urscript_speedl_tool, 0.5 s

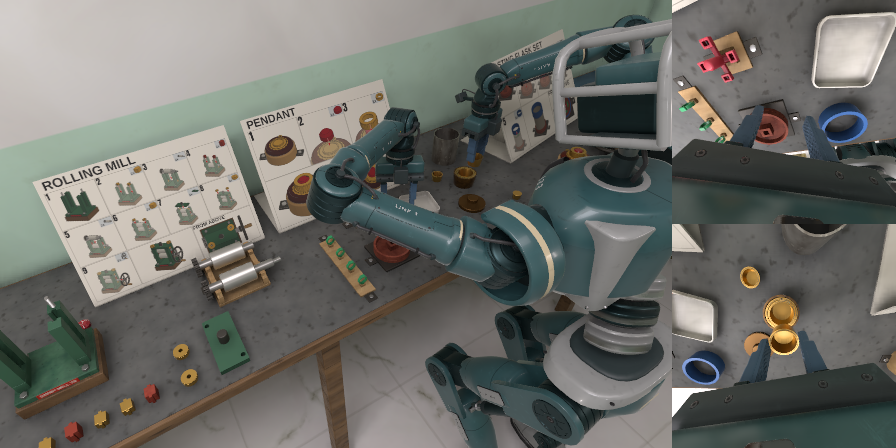R 348 638 976, 0 100 0, 72 0 70, 39. L 117 663 804, -1 99 -17, 100 1 0, 56. Base. Camera 748, -4 67 74, 100 6 0

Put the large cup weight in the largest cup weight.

speedl(in_tool([0.014, 0.009, 0.027, 0.00, -0.01, 0.00]), a=5) # right
rq_move(187) # right
speedl(in_tool([-0.001, -0.002, 0.000, 0.00, 0.00, 0.00]), a=5) # left
rq_move(125) # left
set_base([0.000, 0.000, 0.000])
